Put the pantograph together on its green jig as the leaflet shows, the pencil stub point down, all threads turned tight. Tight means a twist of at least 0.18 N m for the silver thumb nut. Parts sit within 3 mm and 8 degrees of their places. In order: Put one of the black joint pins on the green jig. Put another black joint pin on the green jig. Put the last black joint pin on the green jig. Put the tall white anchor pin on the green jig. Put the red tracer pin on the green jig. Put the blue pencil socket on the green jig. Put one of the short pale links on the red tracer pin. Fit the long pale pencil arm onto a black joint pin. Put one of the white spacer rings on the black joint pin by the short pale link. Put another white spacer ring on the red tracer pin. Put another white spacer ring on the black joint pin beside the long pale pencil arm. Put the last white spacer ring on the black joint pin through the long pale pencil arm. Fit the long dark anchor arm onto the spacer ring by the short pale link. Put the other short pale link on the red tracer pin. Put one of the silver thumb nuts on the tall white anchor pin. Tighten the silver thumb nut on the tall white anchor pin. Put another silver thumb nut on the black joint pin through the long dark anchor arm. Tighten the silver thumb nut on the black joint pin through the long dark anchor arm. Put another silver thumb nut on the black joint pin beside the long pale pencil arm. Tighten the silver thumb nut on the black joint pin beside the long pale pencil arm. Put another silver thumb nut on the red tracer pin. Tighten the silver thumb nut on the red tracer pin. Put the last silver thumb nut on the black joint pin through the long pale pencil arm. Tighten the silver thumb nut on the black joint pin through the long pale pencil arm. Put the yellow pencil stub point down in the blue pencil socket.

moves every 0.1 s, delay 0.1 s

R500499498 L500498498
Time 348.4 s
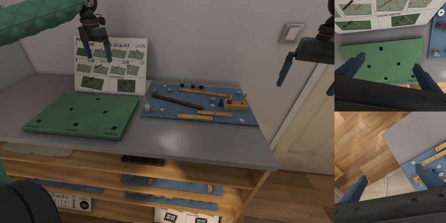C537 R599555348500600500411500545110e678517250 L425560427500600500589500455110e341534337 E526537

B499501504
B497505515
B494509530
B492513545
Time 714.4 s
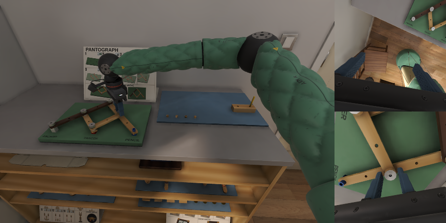C535 R448602396500600500435500576034e571529369 L354498334500600500599500511110e318500228 E494534

R501499499500444500500
R501499499500445500500e496511502
R501499499500443500500
R501498499500444500500
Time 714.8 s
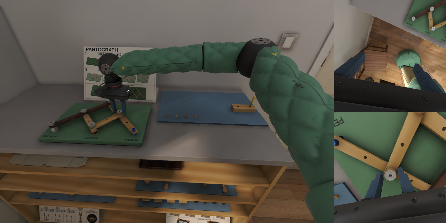C535 R448602396500600500400500507034e572533369 L354498334500600500599500511110e318500228 E494534

R501499499500449500500
R501499499500467500500
hold
hold
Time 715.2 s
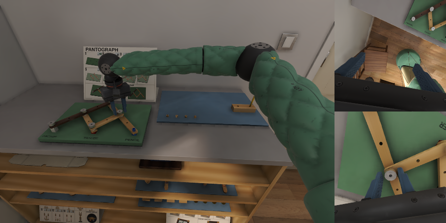C535 R448602396500600500419500441034e572536370 L354497334500600500599500511110e318500228 E494534

R501498499500500500500
hold
R501498499
R501498499500500500466
R501498499500502500500
R501498499500507501500
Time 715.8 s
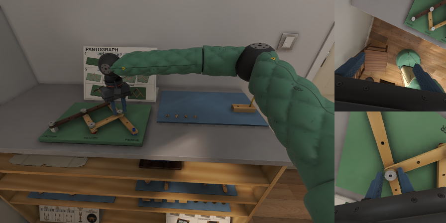C535 R448602396500600500419500442034e572536370 L354497334500600500599500511110e318500228 E494534

R501499499500525501500e494497500
R501499499501544500500
R501499499501553500500
R501499499500556500500
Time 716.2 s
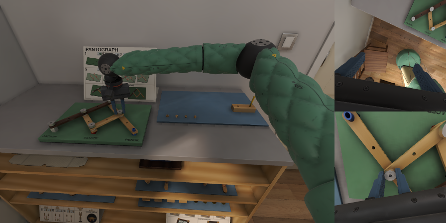C535 R448602396500600500402500481025e572534370 L354497334500600500599500511110e318500228 E494534

R501499500500555500500
R501499500500556500500e493493499
R501499499501555500500
R502499499501556500500
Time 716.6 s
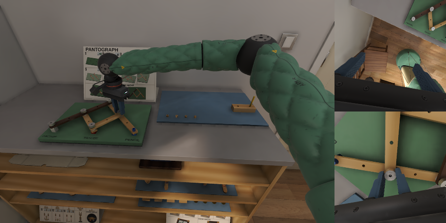C535 R448602396500600500424500565025e571529369 L354497335500600500599500511110e318500228 E494534

R502499499501556500500
R502499500500556500500e492493499
R502499499500555500500
R502499499501555500500
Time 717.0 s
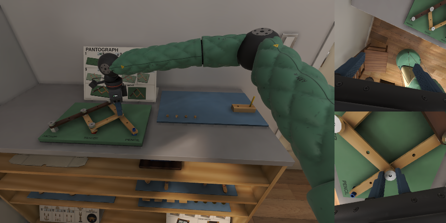C535 R448602396500600500484500599025e570526368 L354498335500600500599500511110e318500228 E494534

R502499499501555500500e490491498
R502499499500557499500
R502499499500556499500
R502499499500555499500
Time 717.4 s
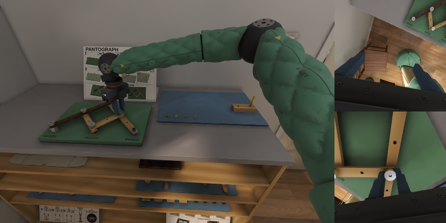C535 R448602396500600500559500581025e569521367 L354497335500600500599500511110e318500228 E494534

R502499499500556500500e488487497
R502499499500555499500
R502499499500555499500
R502499499500557499500
